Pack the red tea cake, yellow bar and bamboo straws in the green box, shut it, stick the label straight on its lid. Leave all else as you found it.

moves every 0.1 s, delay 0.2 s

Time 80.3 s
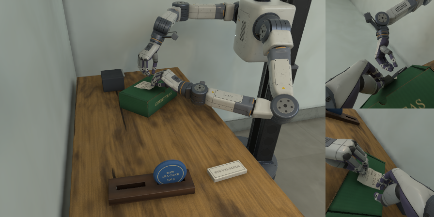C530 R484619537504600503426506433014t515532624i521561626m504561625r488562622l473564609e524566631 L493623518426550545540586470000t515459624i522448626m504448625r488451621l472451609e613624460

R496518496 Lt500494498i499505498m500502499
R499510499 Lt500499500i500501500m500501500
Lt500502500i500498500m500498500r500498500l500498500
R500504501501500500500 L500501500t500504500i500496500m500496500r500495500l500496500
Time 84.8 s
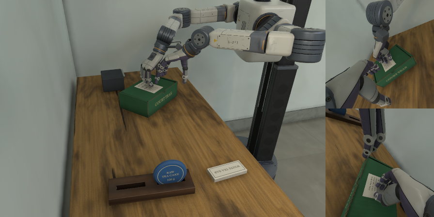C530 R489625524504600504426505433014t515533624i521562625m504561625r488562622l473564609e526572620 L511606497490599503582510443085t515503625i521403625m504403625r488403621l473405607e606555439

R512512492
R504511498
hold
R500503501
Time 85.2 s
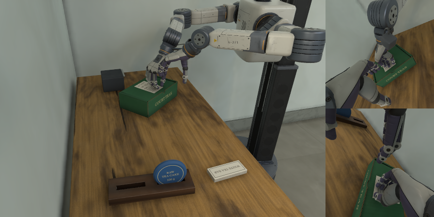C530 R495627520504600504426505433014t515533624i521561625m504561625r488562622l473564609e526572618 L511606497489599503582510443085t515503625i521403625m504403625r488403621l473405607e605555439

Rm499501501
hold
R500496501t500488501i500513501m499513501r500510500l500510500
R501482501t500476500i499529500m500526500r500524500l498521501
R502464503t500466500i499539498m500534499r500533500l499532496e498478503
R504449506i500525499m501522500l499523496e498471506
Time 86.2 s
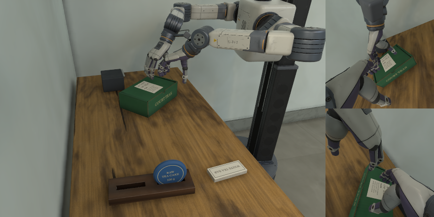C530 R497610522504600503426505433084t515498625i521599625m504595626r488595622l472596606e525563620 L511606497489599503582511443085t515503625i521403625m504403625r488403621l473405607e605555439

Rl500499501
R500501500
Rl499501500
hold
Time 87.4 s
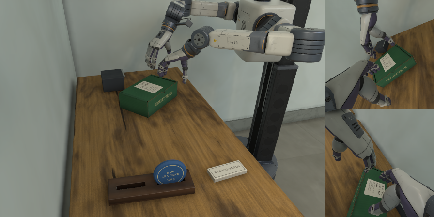C530 R498601524504600504426505433085t515497624i521597625m504597626r487597622l472598606e526558622 L511606497489599503582510443085t515503625i521403625m504403625r488403621l473405607e605555439

done
